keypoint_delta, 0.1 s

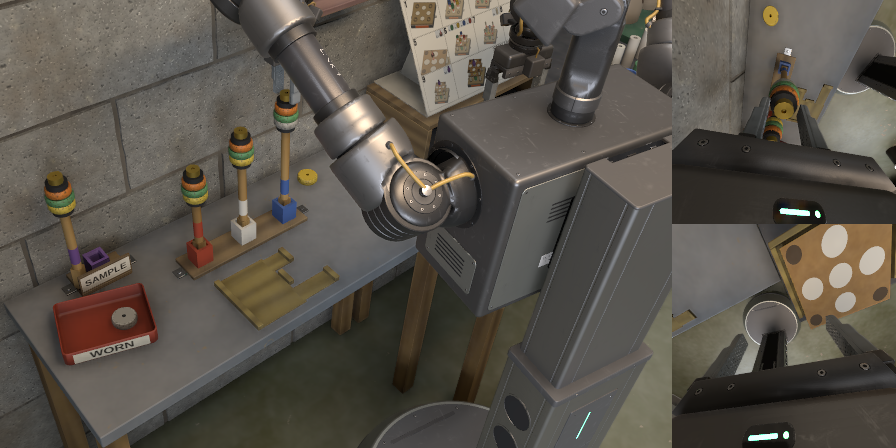R 399 805 1267, 0 100 0, 87 0 49, 110. L -47 796 1240, 0 100 0, 68 0 -74, 39. Base. Camera 1850, 4 68 74, 100 -6 0

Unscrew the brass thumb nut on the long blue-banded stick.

R500500500500500500500499500 L501500501472500484526501512 B500500500
